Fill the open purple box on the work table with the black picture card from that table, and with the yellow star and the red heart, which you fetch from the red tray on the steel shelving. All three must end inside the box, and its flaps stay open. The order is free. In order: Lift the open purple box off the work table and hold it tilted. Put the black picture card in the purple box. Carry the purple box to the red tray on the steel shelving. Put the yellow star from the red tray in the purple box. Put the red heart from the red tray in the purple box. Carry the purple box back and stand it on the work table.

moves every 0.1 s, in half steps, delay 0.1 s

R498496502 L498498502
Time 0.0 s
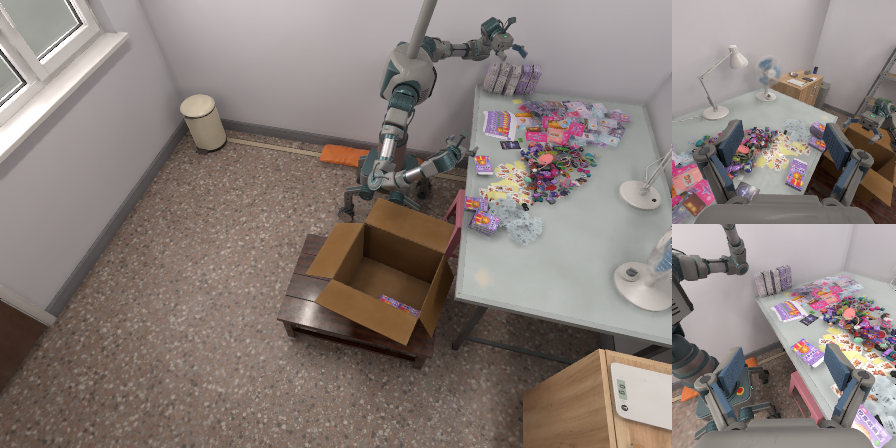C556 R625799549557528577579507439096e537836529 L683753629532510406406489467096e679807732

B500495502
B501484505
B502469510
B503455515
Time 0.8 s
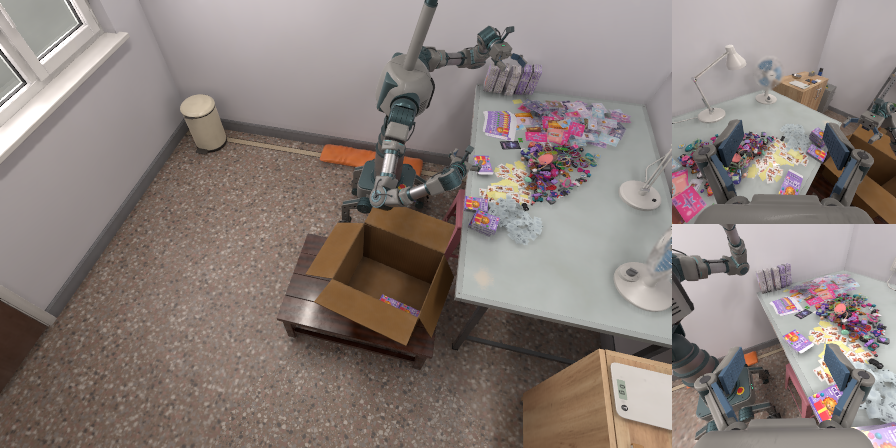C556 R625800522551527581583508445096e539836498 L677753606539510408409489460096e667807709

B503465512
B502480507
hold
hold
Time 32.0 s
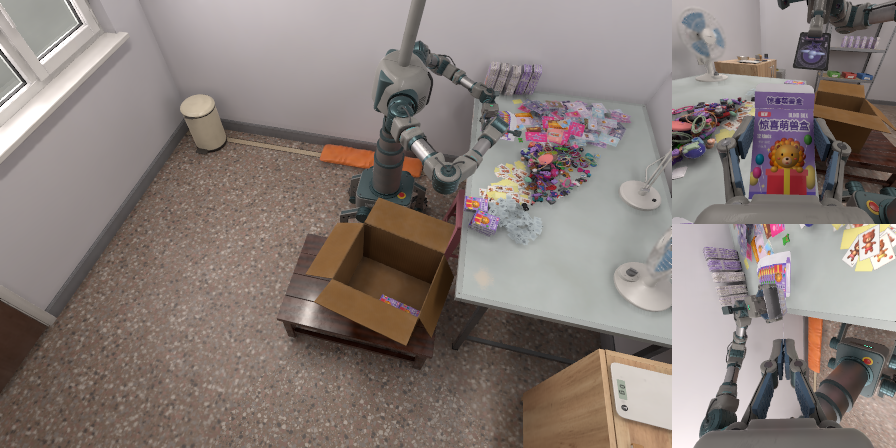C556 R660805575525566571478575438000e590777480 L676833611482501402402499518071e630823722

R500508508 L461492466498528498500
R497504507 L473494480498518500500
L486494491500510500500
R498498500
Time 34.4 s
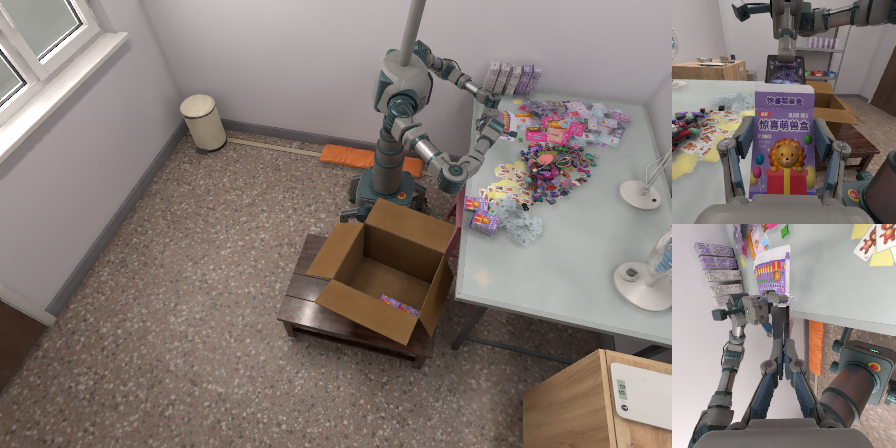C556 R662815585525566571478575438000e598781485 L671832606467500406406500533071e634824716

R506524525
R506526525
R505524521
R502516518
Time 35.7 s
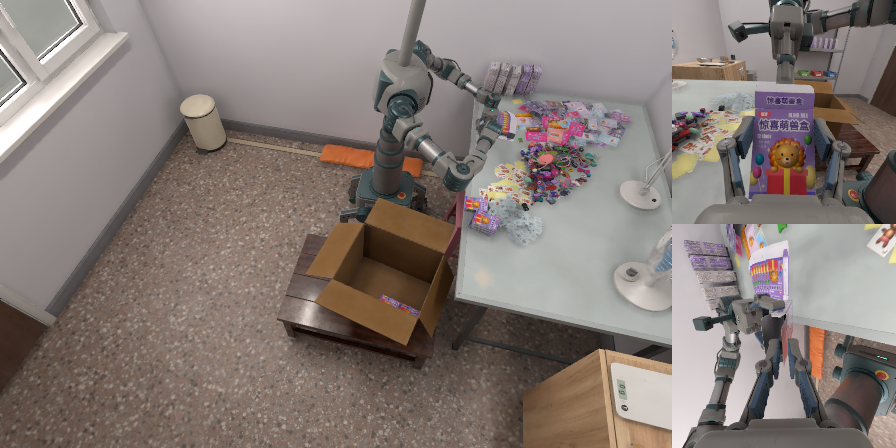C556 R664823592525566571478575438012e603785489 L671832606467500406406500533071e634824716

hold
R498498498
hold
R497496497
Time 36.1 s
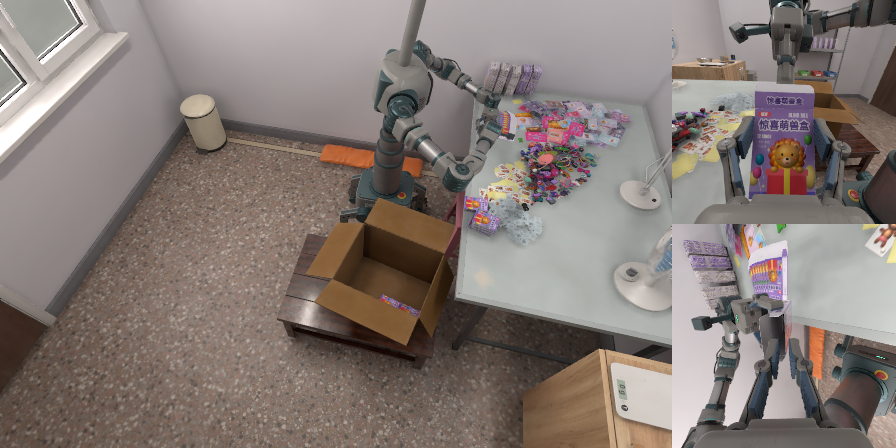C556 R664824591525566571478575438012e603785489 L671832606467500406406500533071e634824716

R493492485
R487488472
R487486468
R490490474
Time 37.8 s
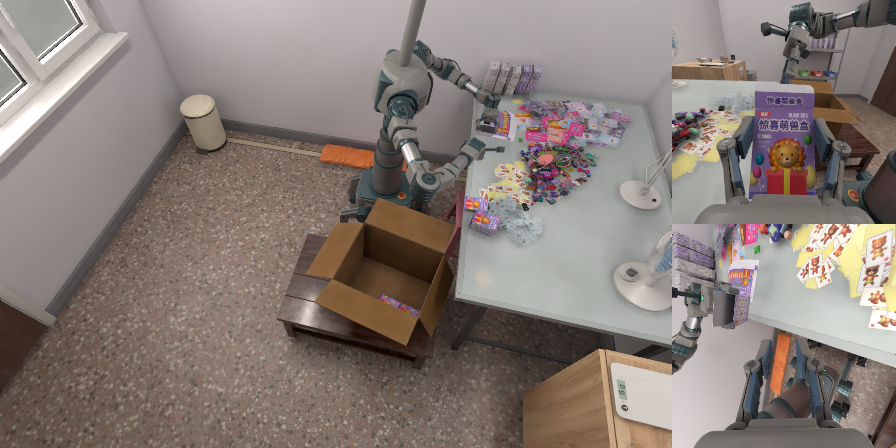C556 R647828554544571555506558419031e563780473 L670832606468500405405500532071e633824717

R446538406466490460500 L461504509490486500500
R450542415468490460500 L441508511484478502500
R452548425467490462500 L425512515480470502500
R456550432467492462500 L418512517478468503500
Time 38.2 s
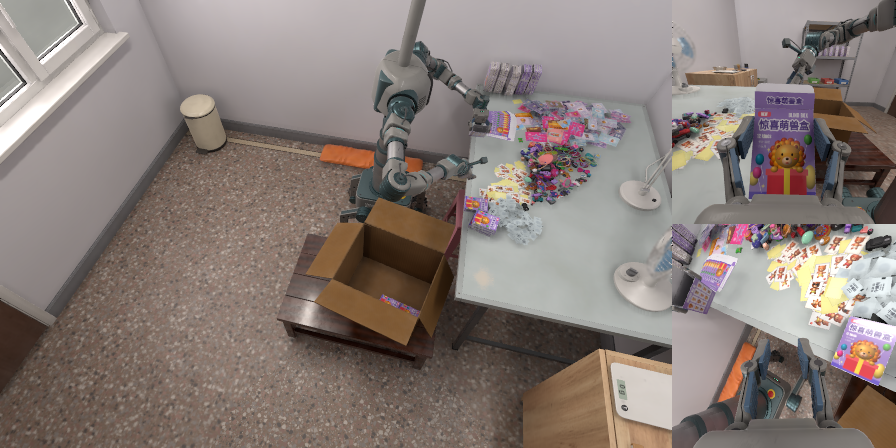C556 R636838535561568541526531409036e538776473 L659835608483490402401502517071e619829724

R461546447472494465500 L424512517478472503500
R466542460475494471500 L436510515480476502500
R473536471480494476500e463516510 L447508510484478502500e442518499
R481526480483494481500e460534513 L461506509488484501500e432516499
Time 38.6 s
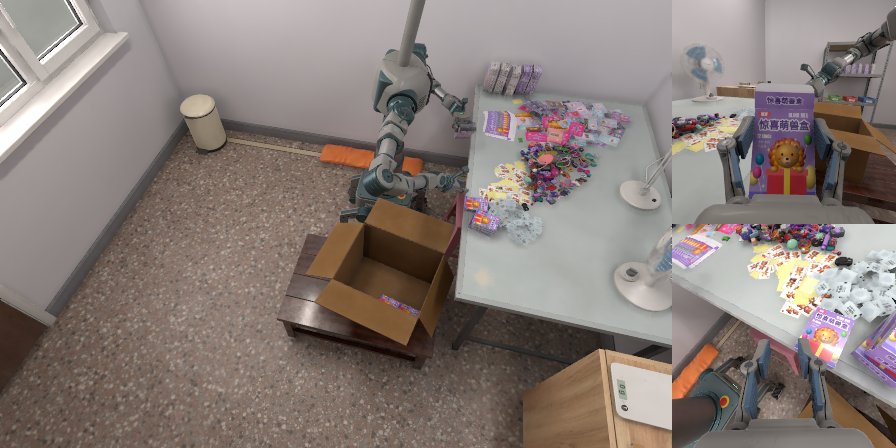C556 R628847525574560531534507406036e527775476 L645838611502477403400501497071e598835729

R489516488489496486500e464536514 L471504509492488502500
R491508498e486524509
hold
R500498502
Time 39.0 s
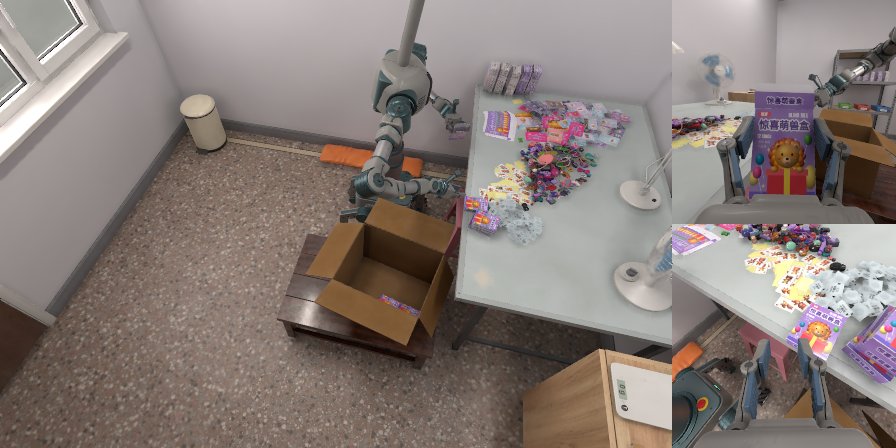C556 R627850523577557530536500407036e522780478 L641838612508474404400500492071e590837728

hold
hold
hold
R499496504
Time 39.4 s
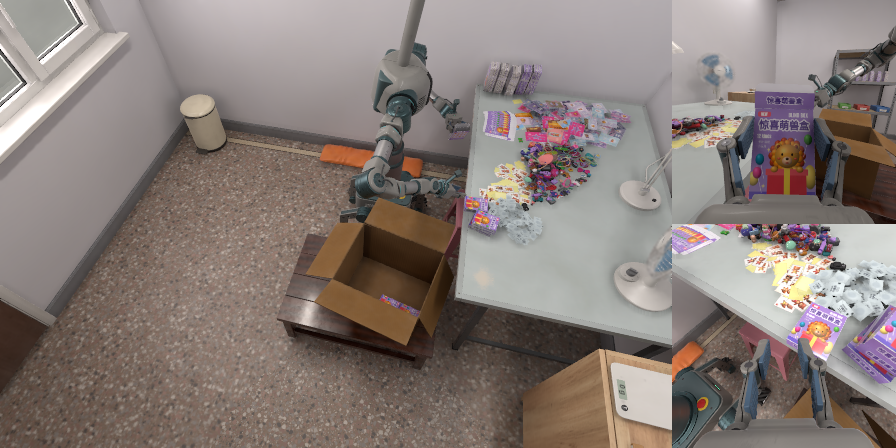C556 R627850523576557530536500407036e522780478 L641838612508474404400500492071e590837728

hold
hold
hold
B498500500
B494500500
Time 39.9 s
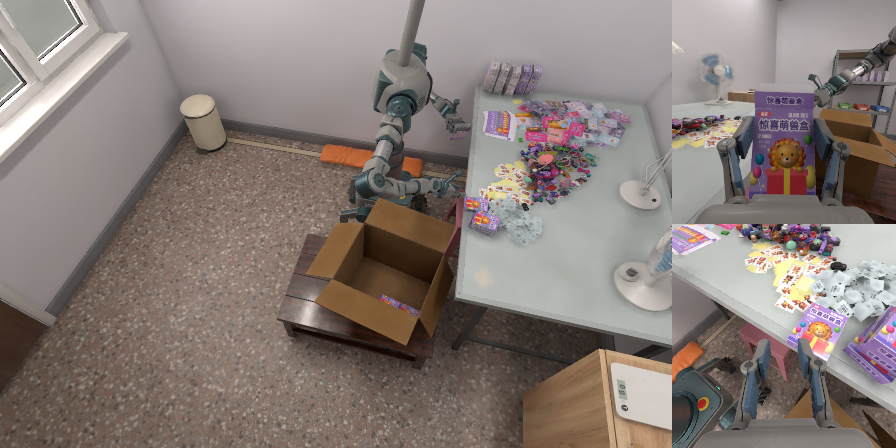C556 R627850524576557530536501407036e522780478 L641839612508474404400500492071e590837728

B488500500
B482500500
B477501500
B471501500
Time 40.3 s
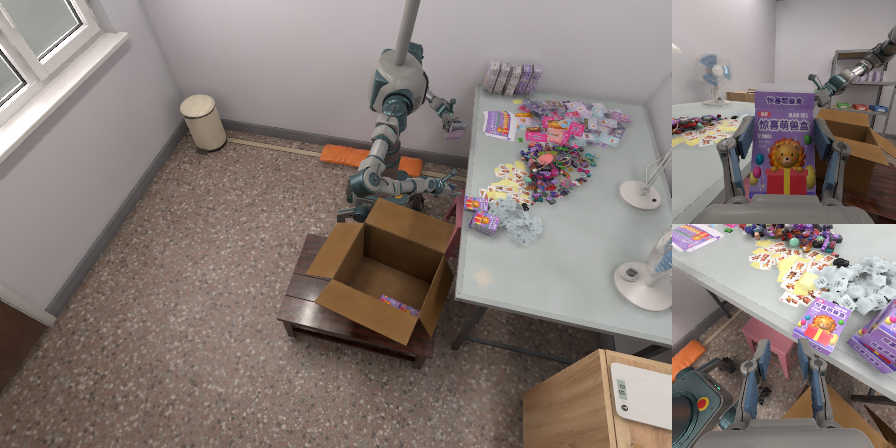C556 R620850526576557530536501407036e515780480 L634838614507474404400500492071e583837730

B466501500
B461501500
B456501500
B451501500
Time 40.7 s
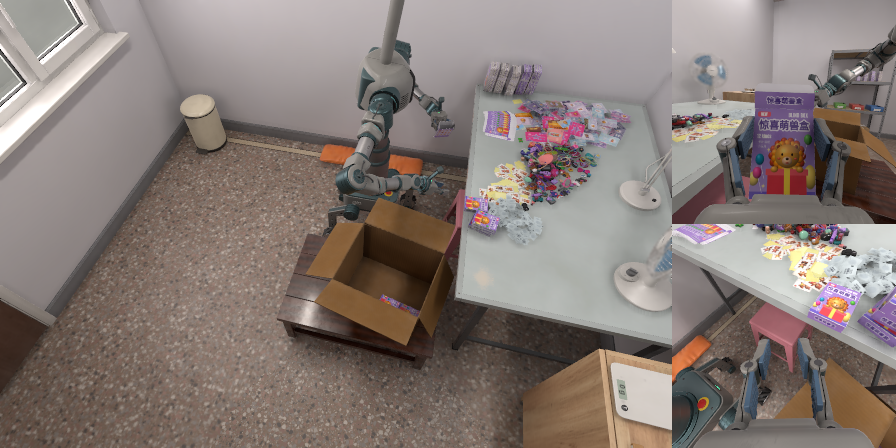C556 R604850530576557530536501407036e499780484 L618839618507474404400500492071e567837734

B447501500
B443502500
B440502500
B436501500
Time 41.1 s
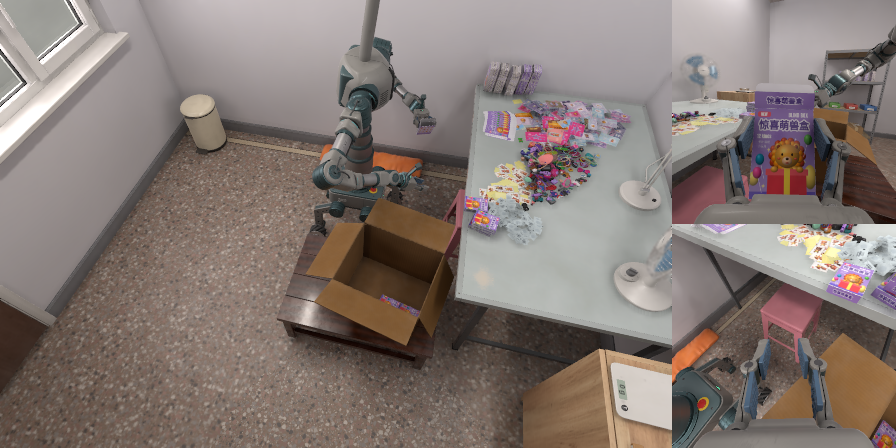C556 R581850536576557530536501407036e476780491 L595838625507474404400500492071e544837740

B433501500
B430502500
B429502500
B428502500
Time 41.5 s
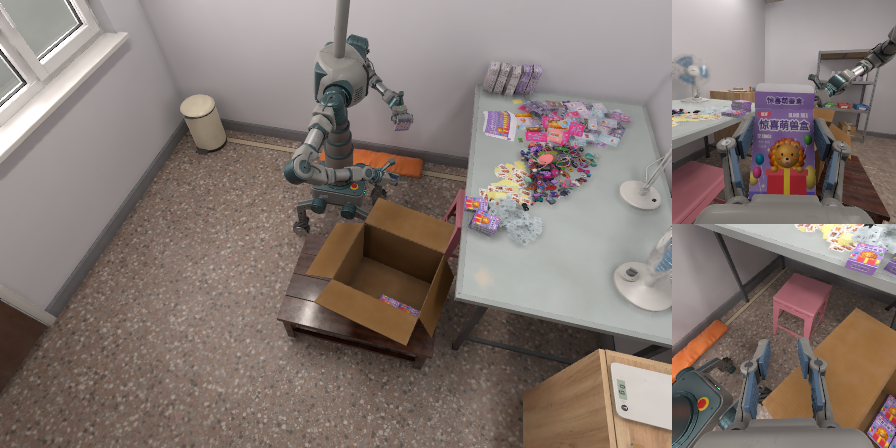C556 R552850544576557530536501407036e447780498 L566838632507474404400500492071e515837748

L498498502 B426502500
B425502500
B424501500
B425501500
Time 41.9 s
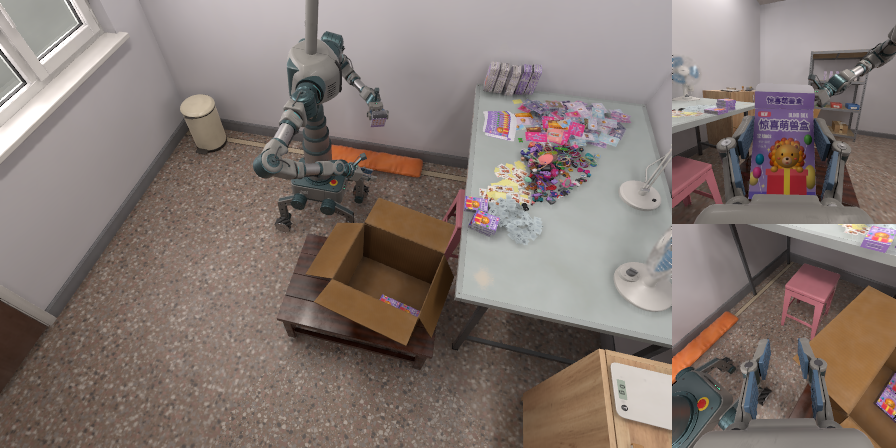C556 R521850553576557530536501407036e416780507 L535838641507474404400500492071e484837756

B426502500
B426502500
B428502500
B430502500
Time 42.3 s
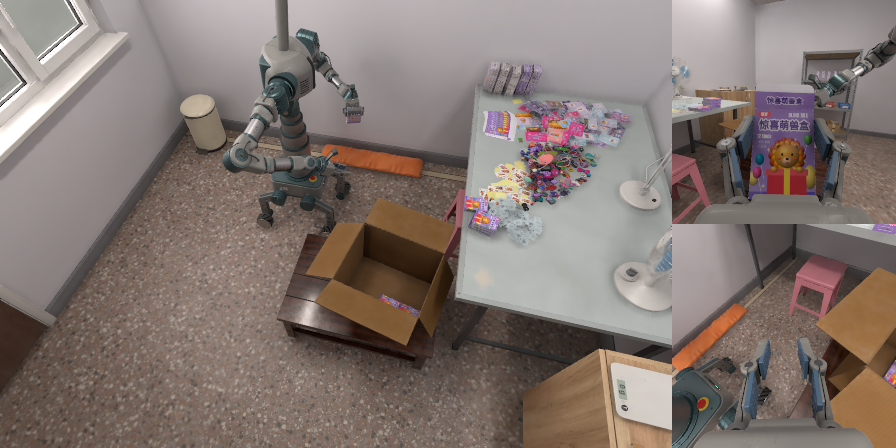C556 R490850561576557530536500407036e386780515 L504838649507474404400500492071e453837765

B433502500
B436501501
B438501501
B442501500
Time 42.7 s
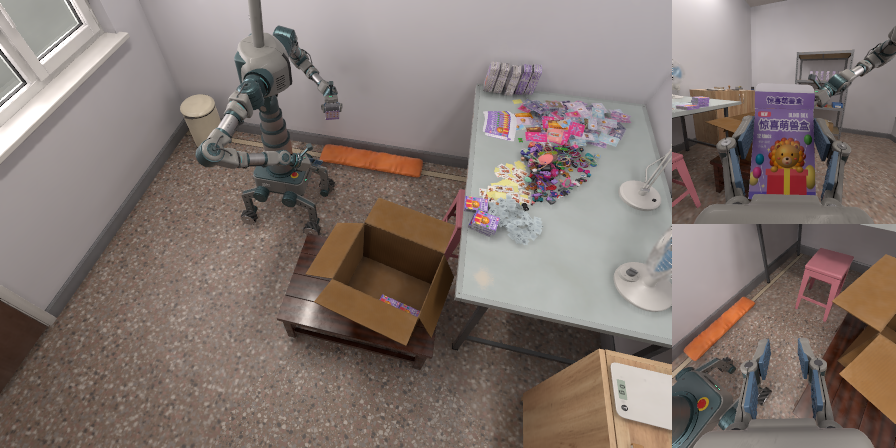C556 R463850568576557530536500407036e359780522 L477838657508474404400500492071e426837772

B446501500
B450501500
R500498502 B454502500
B459502500
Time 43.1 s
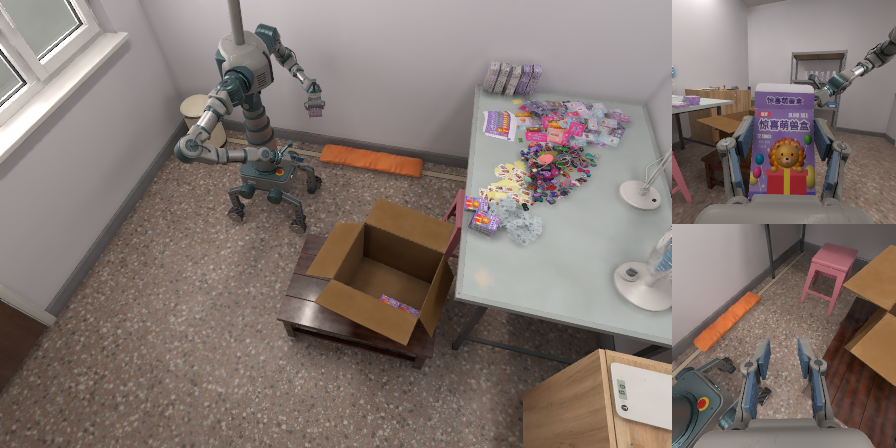C556 R442850574576557530536501407036e338780528 L456838662508474404400500492071e405837778

B464501500
B469500500
B475500500
B481501500
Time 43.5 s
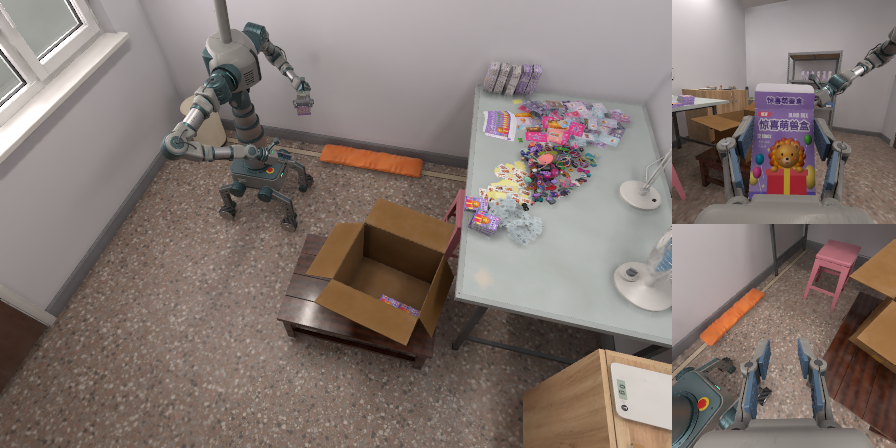C556 R429850578576557530536500407036e324780532 L443838666508474404400500492071e392837781

B486501500
B491500500
hold
hold
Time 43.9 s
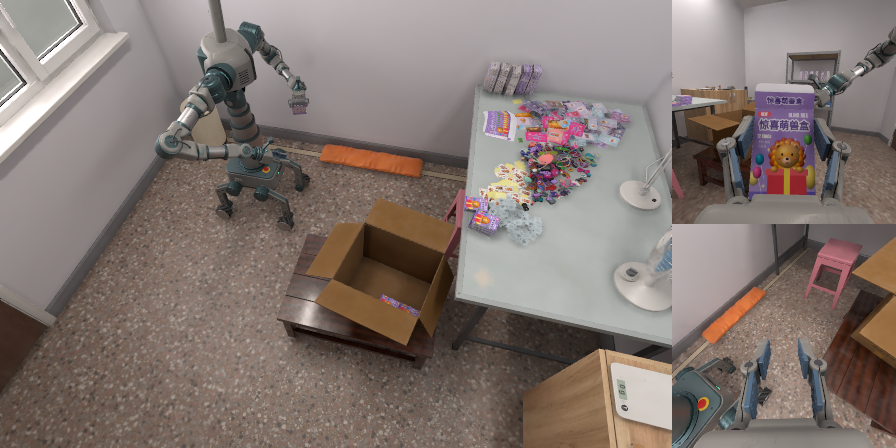C556 R425850579576557530536500407036e320780533 L439838667508474404400500492071e388837782

hold
B501499499
B501498498
B501498499
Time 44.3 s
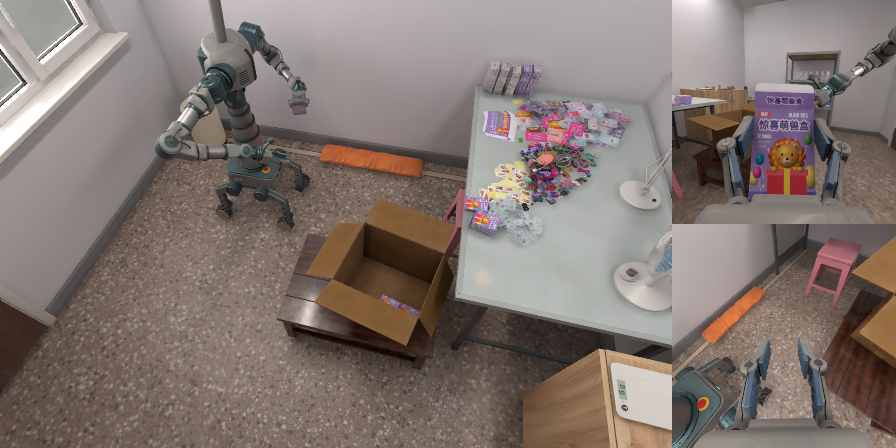C556 R425850578576557530536500407036e320780532 L439838666507474404400500492071e388837782

B501497499
B500497498
B500497498
B501497498
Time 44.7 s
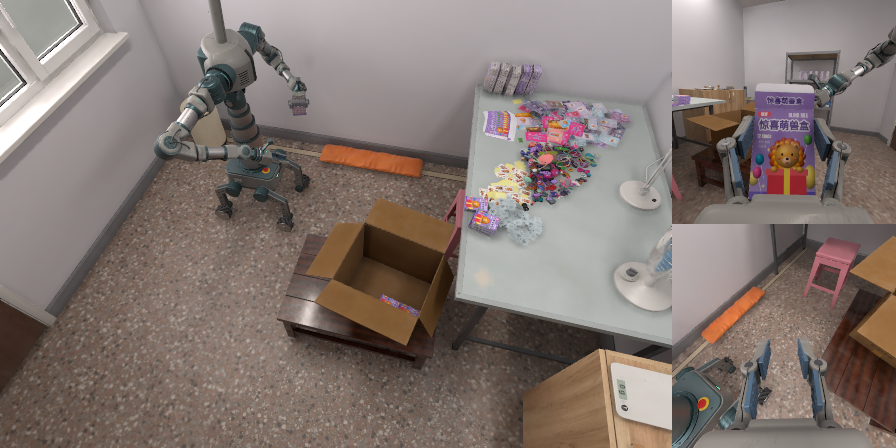C556 R424850576577557530536501407036e319780531 L439838665507474404400500493071e388837781

B501496498
B500496497
B501495497
B501495497
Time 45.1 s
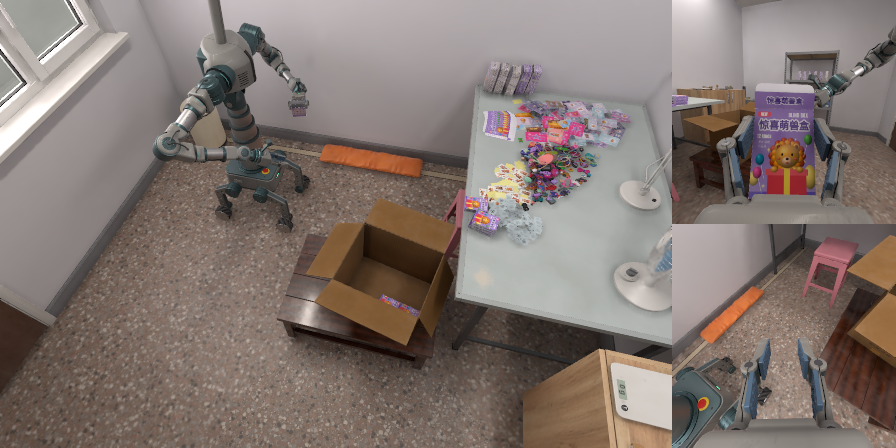C556 R423850574577557529535500406036e318780530 L439838662506474404400500494071e389837779

B501495497
B501495497
B501495497
B500495497
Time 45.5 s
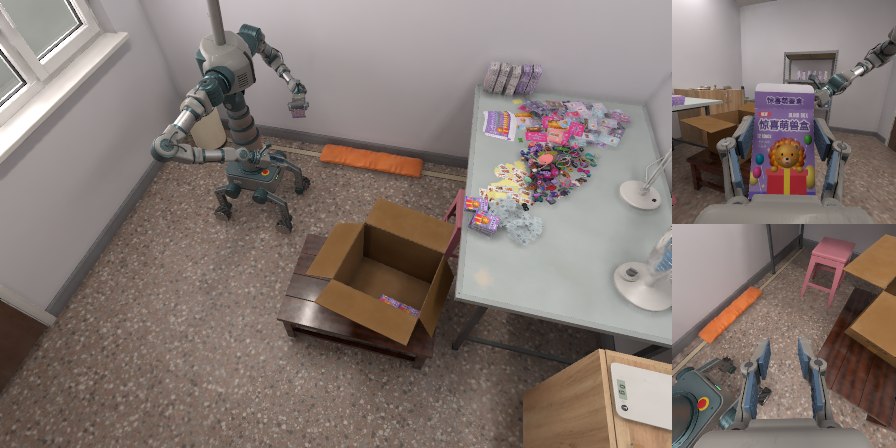C556 R422850571577557528534501406036e317780528 L439838659505474404400500495071e390837776

B501495497
B501495496
B501494496
B501494497
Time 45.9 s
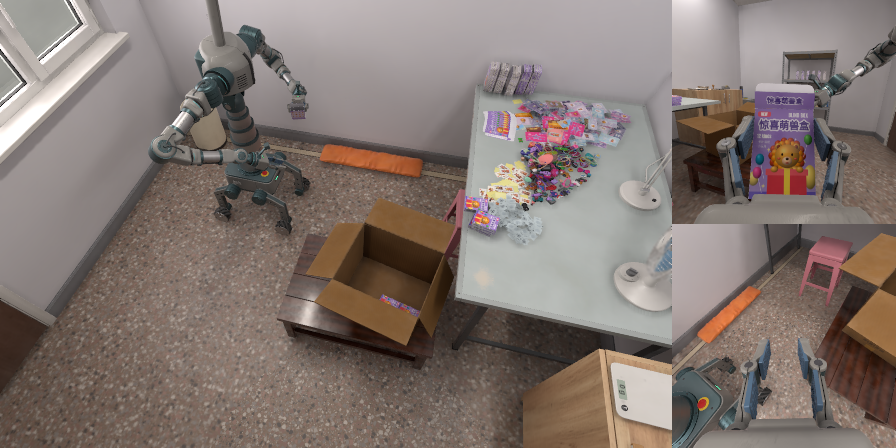C556 R421850568577557527533501406036e315780526 L438839656504474404400500496071e391837773

B501495497
B501495497
B501495497
B501495497
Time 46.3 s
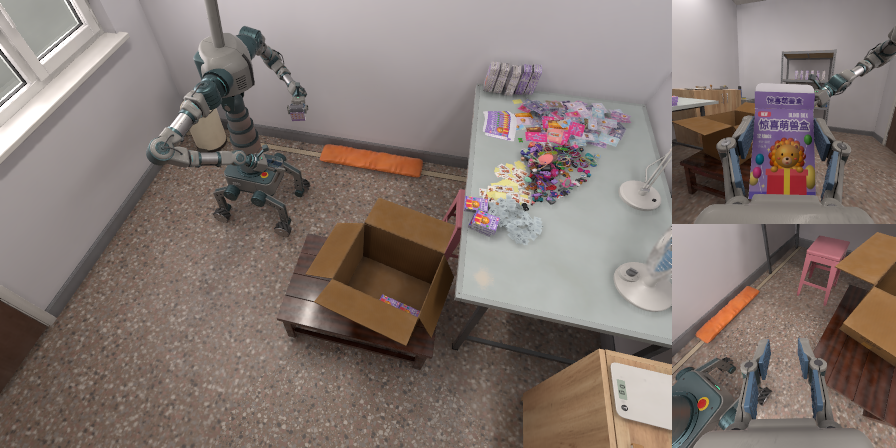C556 R420850565578557527532501405036e314780524 L438838653503474404400500496071e392837771

B500495497
B500496497
B501496497
B501496498
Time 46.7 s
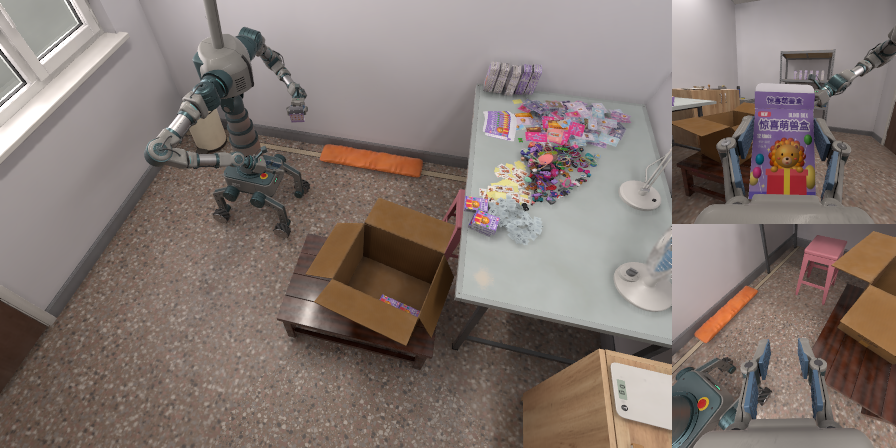C556 R419850563578557526531501405036e312780523 L437838650503474404400500497071e392837768

B500496498
B500497498
B501497498
hold
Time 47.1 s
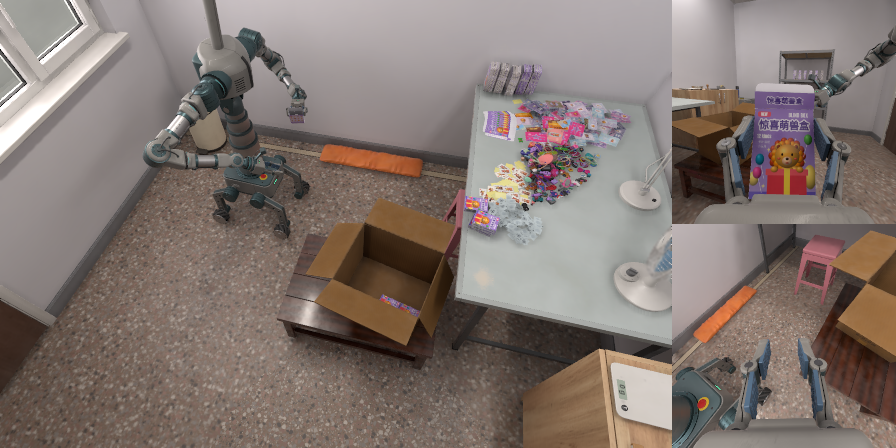C556 R418850561578557526531501405036e311780521 L437838648502474404400500498071e393837767

B500498499
hold
hold
B500499499
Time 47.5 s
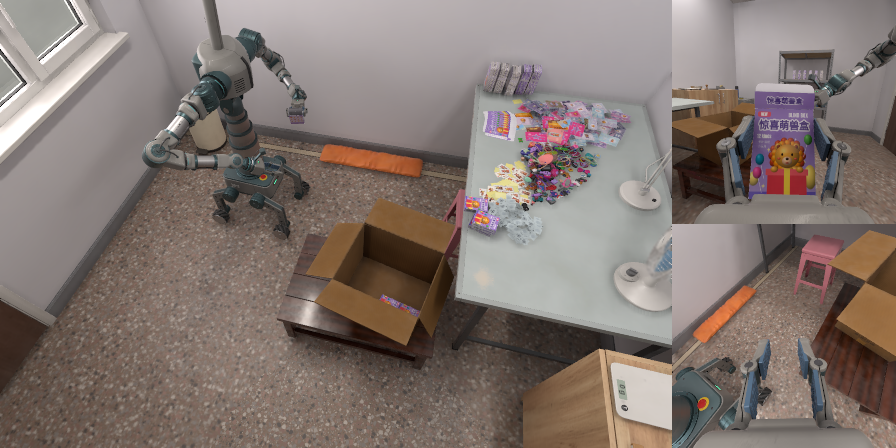C556 R418850560578557525531501405036e311780521 L437838648502474403400500498071e393837766

hold
B501498499
B501496497
B501493496
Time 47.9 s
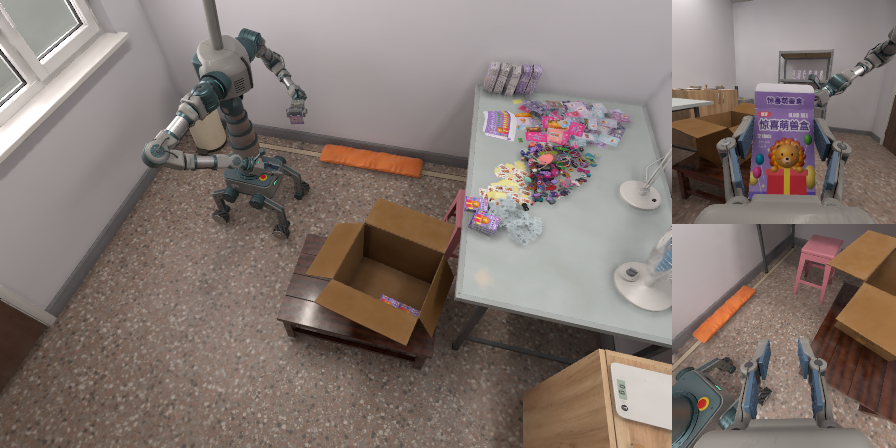C556 R417850559578557525530500405036e310780520 L437839647501474404400500499071e393837765

B501492495
B501493496
B501496498
hold
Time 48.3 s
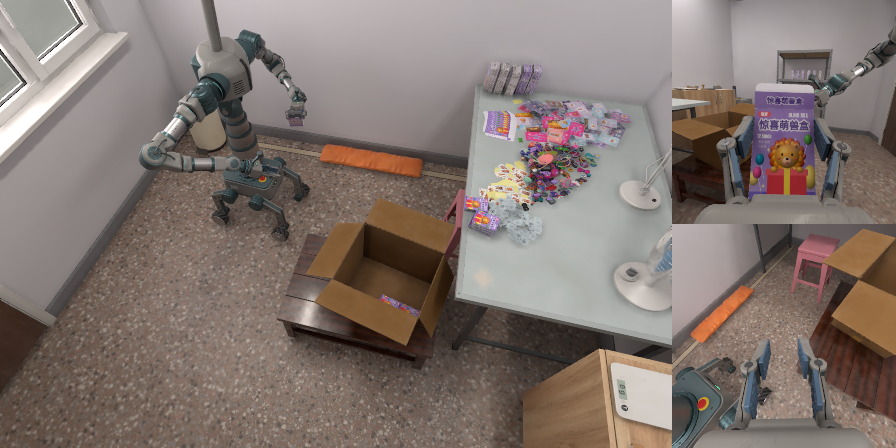C556 R416850555578557524529501404036e308780518 L436838642500474403400500500071e394837762

hold
B500500499
hold
B500498499
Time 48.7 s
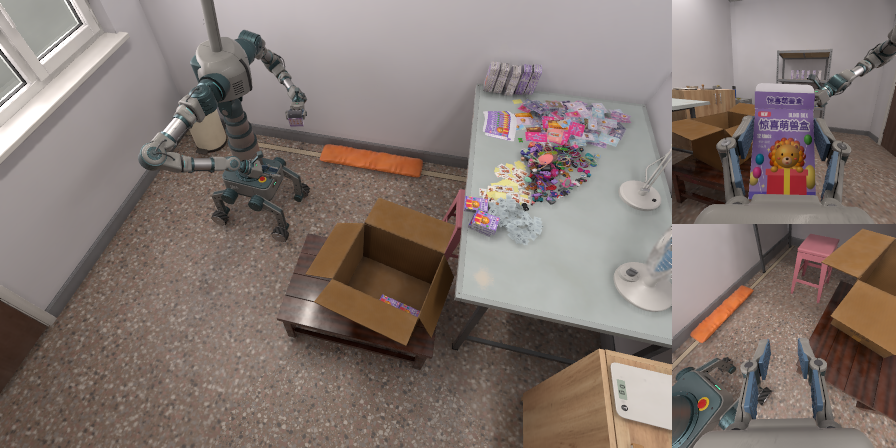C556 R416850556578557524529500404036e308780518 L436839643500474404400500500071e394837762

hold
B501497499
B501497498
B500497498
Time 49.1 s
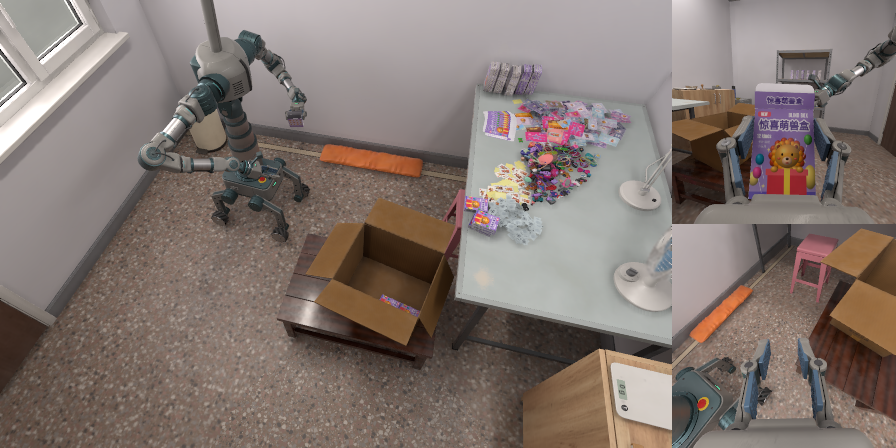C556 R415850554579557524529500404036e307780517 L436838641500474403400500500071e395837760

B500497498
B501497498
B501496498
B501496497
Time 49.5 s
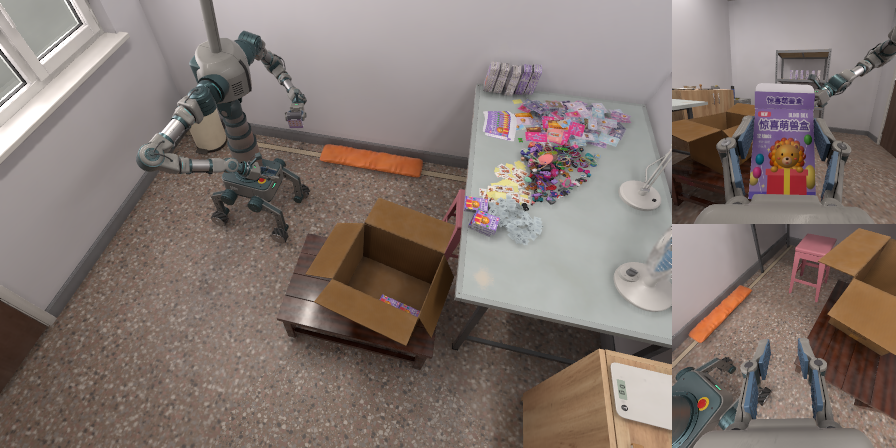C556 R414850552579557523528501404036e306780516 L436839639499474403400500501071e395837759

B501496497
B500496497
B500495497
B501495497
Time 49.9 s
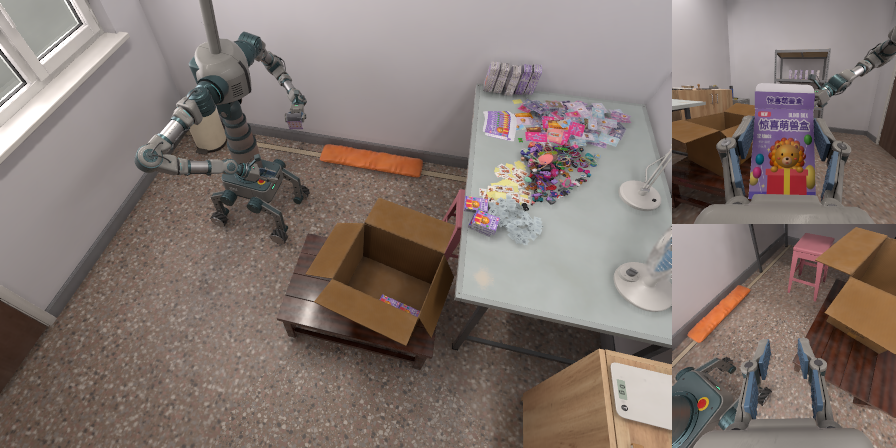C556 R413850550579557522527500404036e304780514 L435838637498474404400500502071e396837756

B501495497
B501495497
B501495497
B501495497
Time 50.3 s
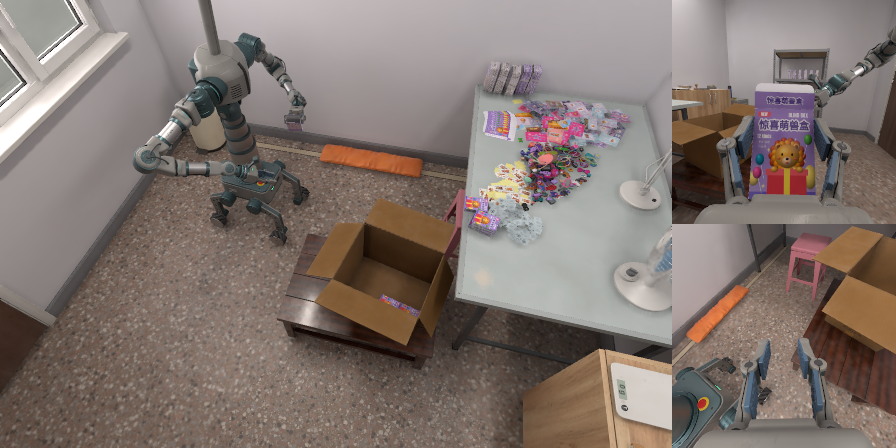C556 R412850547579557522526501403036e303780513 L435838633497474404400500503071e396837754

B501494497
B501494497
B501494497
B501495496
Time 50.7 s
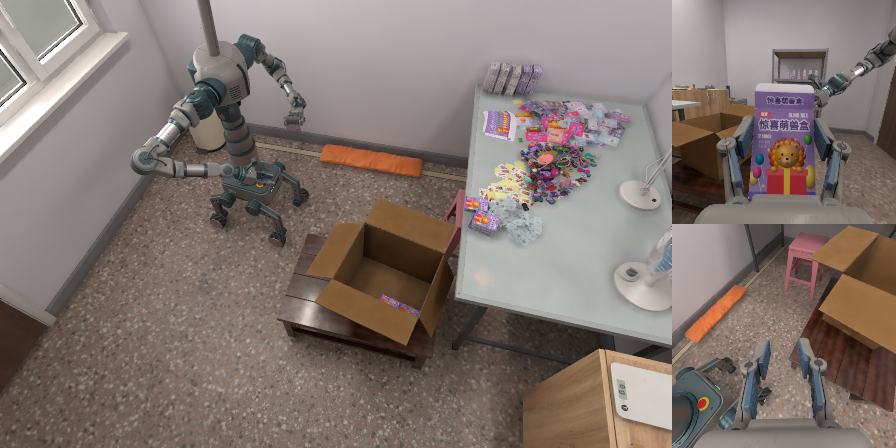C556 R410850544579557521525501403036e301780511 L434838630497474404400500504071e397837751

B501495496
B501495497
B501495497
B500495497
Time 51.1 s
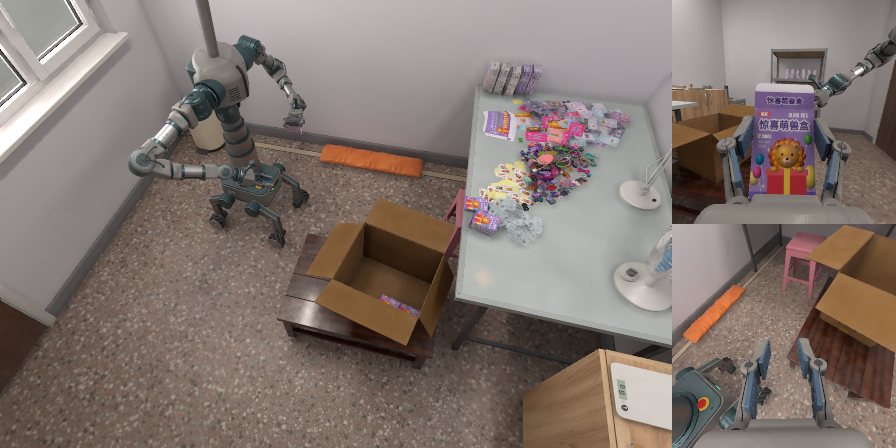C556 R409850541580557520524501403036e300780509 L434838627495474404400500505071e398837748

B500495497
B501495497
B501495497
B501495497
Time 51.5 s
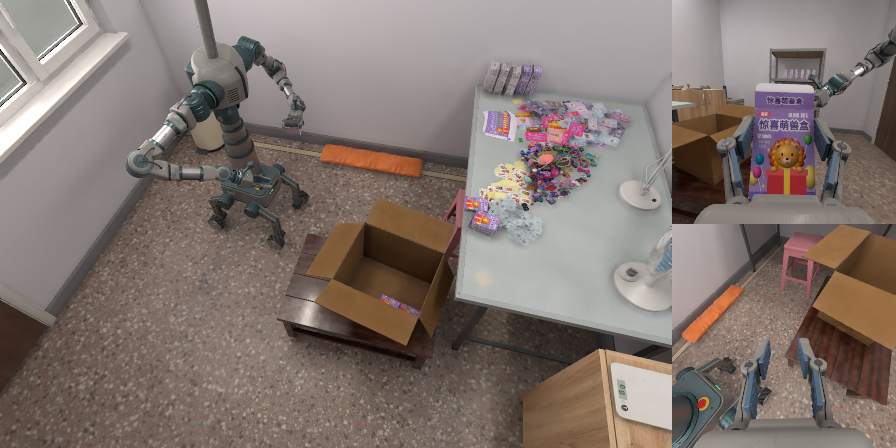C556 R408850539580557520523501403036e298780507 L433839624495474404400500506071e398837746

B501496497
B501496498
B500496498
B500496498
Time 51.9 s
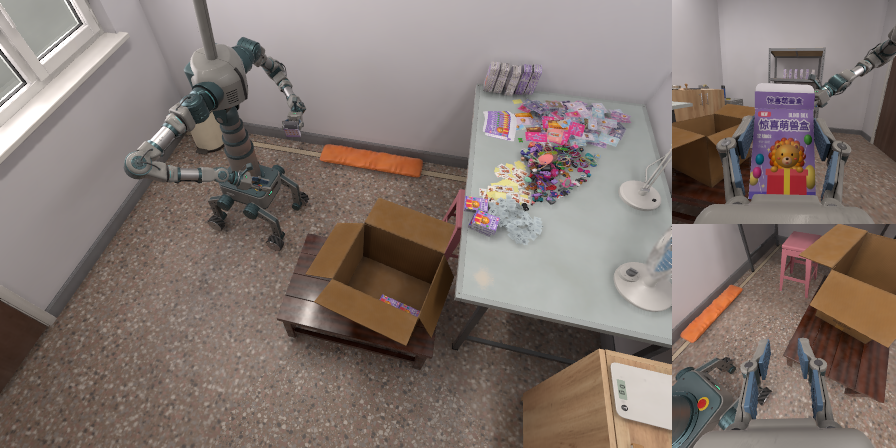C556 R406850537580557519523501403036e296780506 L433839622494474404400500506071e398837744

B501497498
B501497498
hold
B500498499
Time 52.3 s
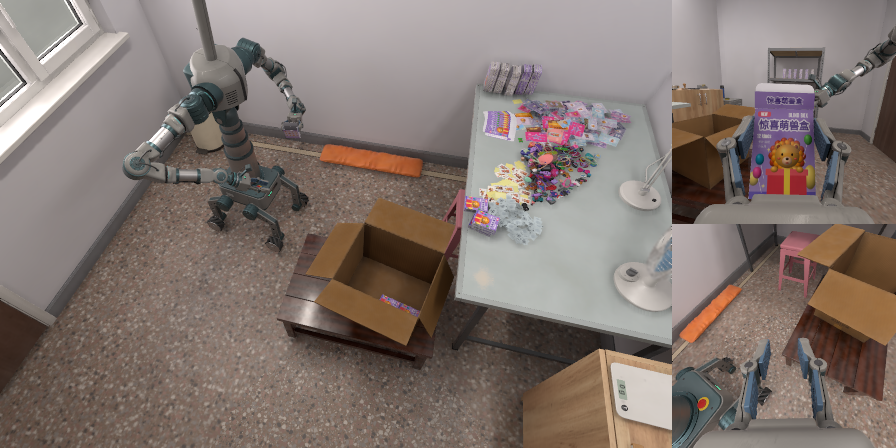C556 R406850535580557519522501402036e295780505 L432839620493474404400500507071e399837742

B500498498
hold
B500499499
hold
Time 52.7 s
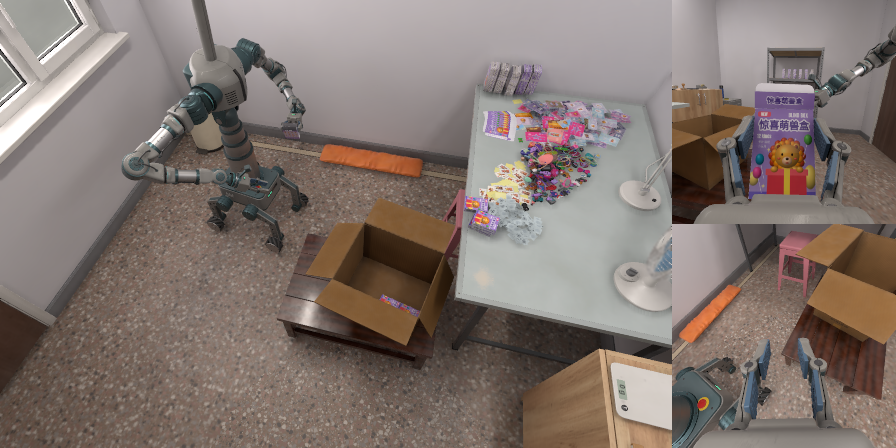C556 R405850534580557518522501402036e295780505 L432838619493474404400500507071e399837741

hold
B501499500
B501496498
B501494496
